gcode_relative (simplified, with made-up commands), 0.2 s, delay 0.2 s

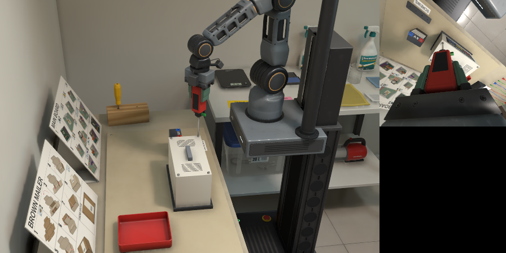R 348 99 1139, 0 1 -100, -72 70 1, 42. Base. Camera 595 1575 1920, -12 -84 -52, -99 13 2

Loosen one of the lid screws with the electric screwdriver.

G91 G1 X-0.1 Y-0.1 Z0.5 A0.0 B0.0 C0.0 S32.1
